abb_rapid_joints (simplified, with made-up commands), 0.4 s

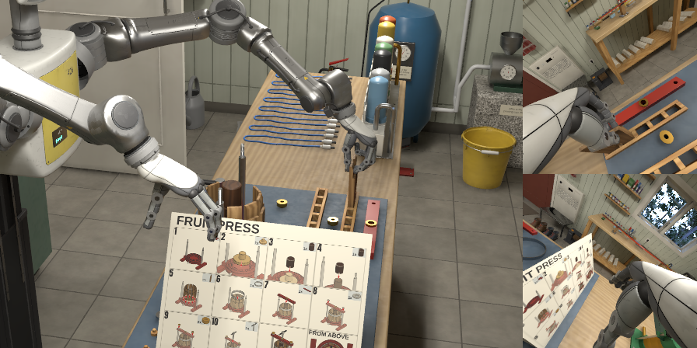R joints -5 134 -4 129 85 -28 57, 536 -425 362, 0 0 -100, 100 0 0, 104, tips 9 -10 133, 25 112 135, 7 113 135, -11 113 131. L joints 88 53 -110 72 94 -35 41, 805 336 146, -16 -7 -98, -99 1 16, 4, tips 16 -37 136, 25 -57 132, 9 -58 130, -11 -44 71. Torso joints 833. Base. Camera 898 -1660 1110, -15 88 -45, 98 18 2
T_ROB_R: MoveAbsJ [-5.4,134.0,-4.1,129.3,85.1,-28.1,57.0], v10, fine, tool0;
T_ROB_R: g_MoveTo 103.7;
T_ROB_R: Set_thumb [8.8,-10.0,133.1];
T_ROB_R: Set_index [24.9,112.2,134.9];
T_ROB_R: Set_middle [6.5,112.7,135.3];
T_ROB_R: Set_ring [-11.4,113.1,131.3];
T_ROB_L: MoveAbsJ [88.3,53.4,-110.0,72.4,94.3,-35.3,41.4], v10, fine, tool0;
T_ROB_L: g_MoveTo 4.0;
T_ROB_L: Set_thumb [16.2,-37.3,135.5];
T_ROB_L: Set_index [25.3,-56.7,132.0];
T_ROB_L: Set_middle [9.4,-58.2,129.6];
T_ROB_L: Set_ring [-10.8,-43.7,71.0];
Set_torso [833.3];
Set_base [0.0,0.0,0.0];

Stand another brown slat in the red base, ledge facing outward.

T_ROB_R: MoveAbsJ [-5.0,134.0,-4.4,129.5,85.1,-28.2,57.0], v10, fine, tool0;
T_ROB_L: MoveAbsJ [91.1,55.7,-106.8,74.0,100.3,-39.0,29.6], v100, fine, tool0;
T_ROB_L: g_MoveTo 0.0;
T_ROB_L: Set_thumb [23.1,-71.5,121.4];
T_ROB_L: Set_index [21.7,-44.1,125.0];
T_ROB_L: Set_middle [5.9,-44.9,121.2];
T_ROB_L: Set_ring [-10.8,-43.6,70.5];
Set_base [0.1,-0.1,0.0];
